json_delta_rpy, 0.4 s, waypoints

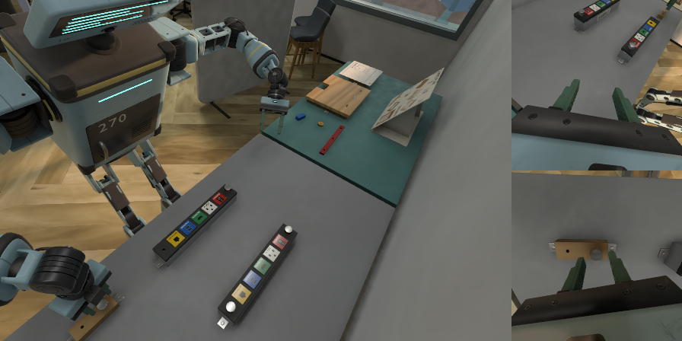R 438 -377 68, 0 1 -100, -26 97 1, 42. L 430 384 165, 38 -66 -65, -87 -49 -1, 60. Base. Camera 811 -338 805, -34 58 -74, 80 59 10

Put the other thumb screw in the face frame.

{"right": {"position": {"x": 1.3, "y": -0.5, "z": -29.1}, "rotation": {"roll": -0.5, "pitch": -0.1, "yaw": 0.2}}, "left": {"position": {"x": 0.1, "y": 0.1, "z": 0.0}}}
